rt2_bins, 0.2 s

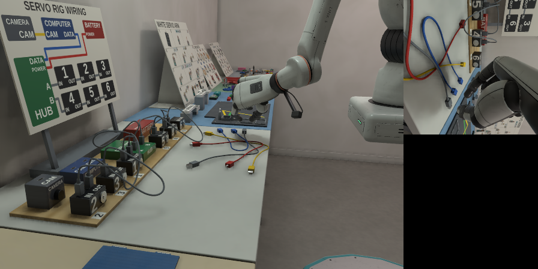R 525 -27 70, 16 -77 -62, 98 21 0, 3, tips 30 45 177, 29 88 178, 8 53 98, -14 52 85, -30 52 79. Base. Camera 407 1161 344, 22 -94 -28, -97 -23 1

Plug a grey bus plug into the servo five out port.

0 129 122 117 114 125 126 248 128 128 128 128 128 128 128 128 128 128 128 128 128 128 128 128 128 128
